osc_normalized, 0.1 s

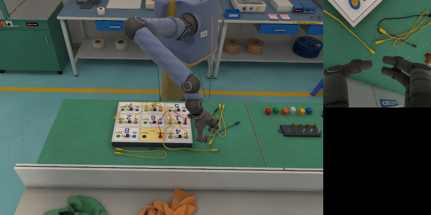R 718 -697 128, 27 35 -90, -9 94 34, 22, tips 0 -23 159, 15 22 160, -15 21 160. Base. Camera 1166 -1551 1194, -50 53 -68, 71 70 2

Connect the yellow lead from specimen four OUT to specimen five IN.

[0.058, 0.042, -0.104, -0.073, -0.078, 0.198, 0.71, 0.000, 0.000, 0.000, 0.000, 0.000, 0.000, 0.000, 0.000, 0.000, 0.000, 0.000, 0.000]
